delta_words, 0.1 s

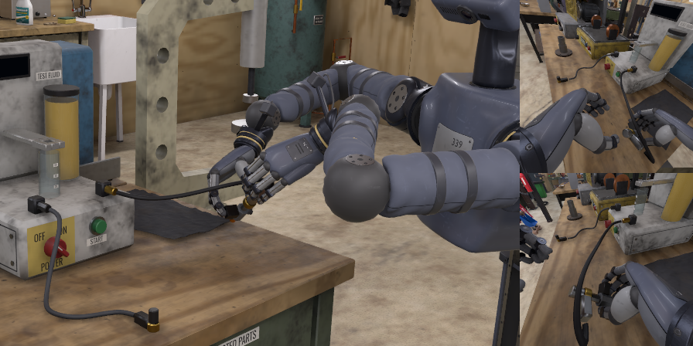R -21 548 1619, 25 79 -56, -95 8 -31, 30, tips 9 20 124, 23 76 126, 4 56 127, -12 56 121, -28 59 109. L 28 458 1528, -35 73 59, 80 -10 59, 51, tips 15 -14 124, 21 -80 125, 4 -79 125, -12 -80 122, -28 -81 109. Camera 623, 1 28 96, 100 -5 0

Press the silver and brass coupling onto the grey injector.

R left 8 down 5 near 14 tipaway 7 ccw 2 tipleft 5 close 15t499518496i498489498m500494497r500498499 L right 11 down 1 near 49 tipnear 4 cw 2 tipright 2 open 1t500501500i500500500m500500500r500500500l500500500
